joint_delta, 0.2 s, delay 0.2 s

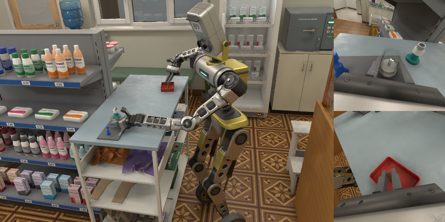R joints 88 138 -111 90 -36 67 -101, 134 -571 942, 64 37 -67, 50 -87 1, 13. L joints 46 -10 -47 49 -124 19 -32, 616 -179 911, 60 -74 -30, -77 -63 0, 43. Torso joints 439. Base. Camera 758 1317 1751, -27 -84 -47, -94 33 -5

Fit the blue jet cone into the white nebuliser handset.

R500499499499500500500523 L500500500500500500500490 B500500500
